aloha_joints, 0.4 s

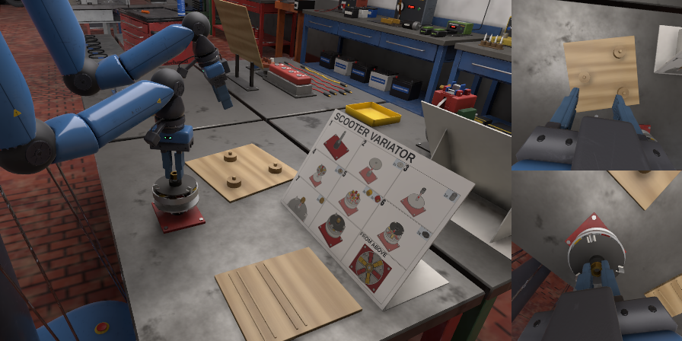R joints -40 4 98 0 -102 -31, 369 30 128, 0 0 -100, 95 -32 0, 18. L joints 5 7 111 0 -98 0, 535 260 233, 34 4 -94, 10 -100 0, 60. Torso joints 815. Base. Camera 355 -810 599, 23 84 -49, 97 -24 4
[0.096, 0.129, 1.936, -0.003, -1.714, -0.002, 0.64, -0.706, 0.067, 1.719, -0.001, -1.785, -0.537, 0.19, 0.815, 0.000, 0.000, 0.000]

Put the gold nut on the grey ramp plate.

[0.096, 0.132, 1.932, -0.003, -1.713, -0.002, 0.64, -0.704, 0.071, 1.706, -0.001, -1.779, 0.312, 0.13, 0.815, 0.000, 0.000, 0.000]
